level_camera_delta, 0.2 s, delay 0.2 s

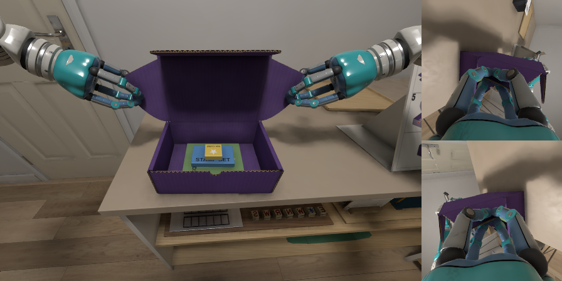R 180 147 317, -80 55 23, 16 57 -81, 2, tips 0 -9 121, 9 0 123, 0 7 122, -7 0 122. L -162 147 313, 79 56 25, 16 -58 80, 2, tips 0 7 122, 7 0 123, 0 -8 123, -8 0 122. Base. Head 0 41. Camera 305, 0 66 75, 100 0 0

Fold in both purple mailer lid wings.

R486499480484530501498t500510494i476501483m499479485r520501486 L514500480484469498498t500485491i479500485m500522485r521500486 B500500500
